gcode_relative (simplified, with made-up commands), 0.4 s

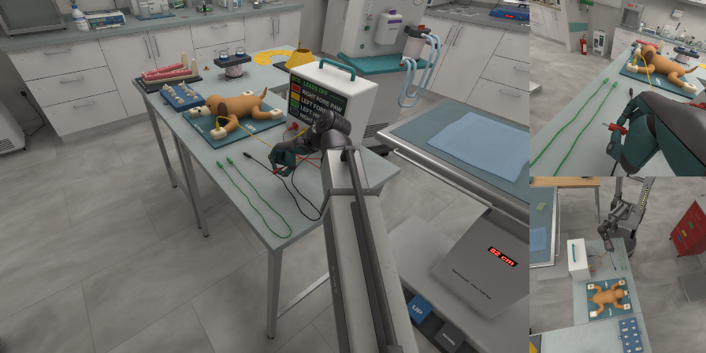R 634 114 907, -26 31 -92, 84 54 -5, 0, tips 18 36 104, 19 58 104, 7 33 76, -8 30 69, -17 31 61. Base. Camera 37 169 1438, 74 -2 -67, -3 -100 0

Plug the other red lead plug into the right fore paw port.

G91 G1 X16.2 Y-12.6 Z27.2 A-0.4 B-1.8 C-9.6 S0.0
M100 (middle) 0.0 0.9 1.4
M100 (ring) -0.9 -0.4 1.0
